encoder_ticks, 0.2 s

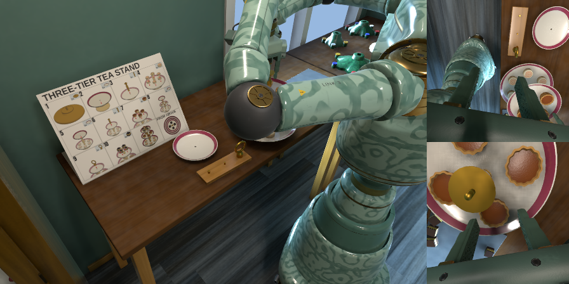R joints 91 25 -92 102 119 -106 -3, 440 -75 207, 0 0 -100, 92 39 0, 56. L joints 94 53 -65 125 160 -143 -172, 360 226 359, 0 0 -100, 84 -55 -1, 52. Torso joints 374. Base. Camera 119 848 752, 37 -64 -67, -87 -50 0
3084,2333,1004,3207,3403,842,2019,56,3116,2652,1314,3474,3871,421,89,52,374,0,0,2048

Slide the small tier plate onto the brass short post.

3109,2312,1018,3128,3445,816,1972,56,3115,2652,1314,3474,3871,420,88,52,374,0,0,2048
